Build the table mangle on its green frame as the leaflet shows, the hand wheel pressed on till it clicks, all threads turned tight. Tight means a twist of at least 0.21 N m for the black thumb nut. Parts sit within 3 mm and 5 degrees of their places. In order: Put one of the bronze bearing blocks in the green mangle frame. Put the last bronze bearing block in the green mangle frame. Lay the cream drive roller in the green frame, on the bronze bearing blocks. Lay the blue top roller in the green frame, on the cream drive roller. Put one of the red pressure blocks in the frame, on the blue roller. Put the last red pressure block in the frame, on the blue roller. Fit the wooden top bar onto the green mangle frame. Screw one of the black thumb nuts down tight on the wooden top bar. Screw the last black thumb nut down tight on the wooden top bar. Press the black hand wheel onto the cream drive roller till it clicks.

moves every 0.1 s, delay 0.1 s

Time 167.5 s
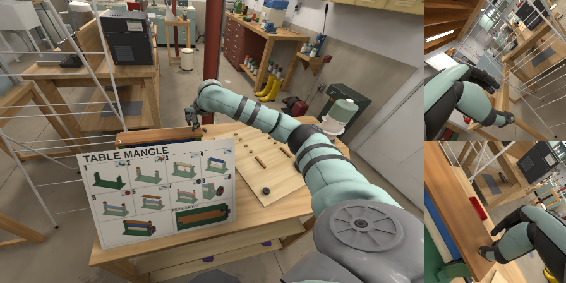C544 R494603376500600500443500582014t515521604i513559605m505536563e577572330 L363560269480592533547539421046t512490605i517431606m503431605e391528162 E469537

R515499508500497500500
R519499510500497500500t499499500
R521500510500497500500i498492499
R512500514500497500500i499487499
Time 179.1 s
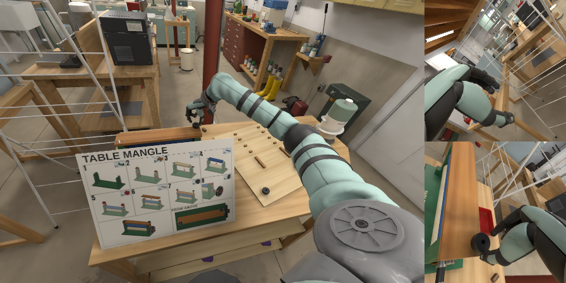C544 R493604383501600500410501543018t504516604i513559605m505536562e571573330 L363560269480592533547539421046t512490605i517431606m503431605e391528162 E469537

R488498483t511504500
R497498482t516507501
R507497483t520511501
R510498496t510509499
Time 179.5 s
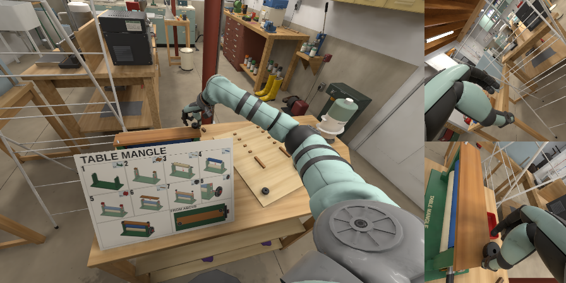C544 R493604377500600500410500543016t515519605i513559605m505536562e575574330 L363560269480592533547539421046t512490605i517431606m503431605e391528162 E469537

R508499508t500502500
R506500511t496499500
R505499509t495498500
R503498504
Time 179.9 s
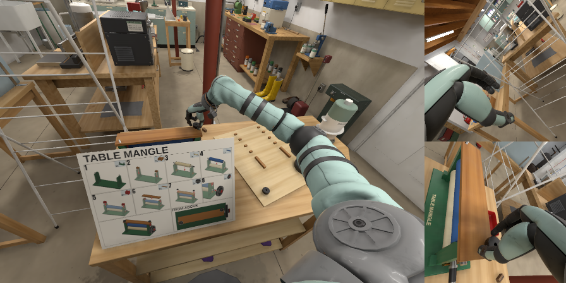C544 R495604380500600500410500543015t515521604i513559605m505536562e575574330 L363560269480592533547539421046t512490605i517431606m503431605e391528162 E469537

hold
R501498499t498500500
Rt499500500
hold
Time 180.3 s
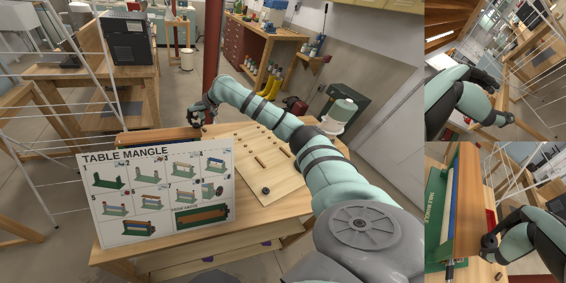C544 R495604381500600500410500543016t513519604i513559605m505536562e575573330 L363560269480592533547539421046t512490605i517431606m503431605e391528162 E469537

hold
Rt500505500i500496500
hold
Rt500502500
Rt501505499i501495499
Rt502516495i502484495m500500498
Rt503527490i504475490m500500497
Rt503528489i504474489
Rt504528489i503473489m500500497
